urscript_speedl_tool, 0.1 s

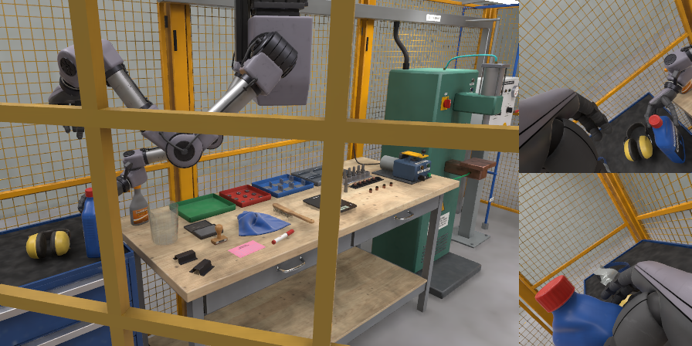R -557 520 1262, 10 36 -93, -99 -1 -11, 75, tips 15 2 124, 25 92 126, 5 92 126, -15 92 122, -37 90 109. L -495 214 1056, -10 99 6, 65 11 -75, 49, tips 15 -15 124, 23 -78 125, 5 -79 125, -11 -40 66, -27 -38 59. Base. Camera 731, 0 30 95, 100 -1 0

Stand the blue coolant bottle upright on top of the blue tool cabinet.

speedl(in_tool([0.080, 0.005, -0.198, 0.00, 0.00, 0.00]), a=5) # right
rq_move(16) # right
set_thumb([0.002, -0.026, -0.003]) # right
set_index([0.003, 0.024, 0.000]) # right
set_middle([0.000, 0.024, 0.000]) # right
set_ring([-0.003, 0.021, 0.001]) # right
set_little([-0.002, 0.020, -0.012]) # right
speedl(in_tool([0.000, 0.000, 0.000, 0.00, 0.00, 0.00]), a=5) # left
rq_move(126) # left
set_thumb([0.000, 0.000, 0.000]) # left
set_index([0.000, 0.000, 0.000]) # left
set_middle([0.000, 0.000, 0.000]) # left
set_ring([0.000, 0.000, 0.000]) # left
set_little([0.000, 0.000, 0.000]) # left
set_base([0.000, 0.000, 0.00])
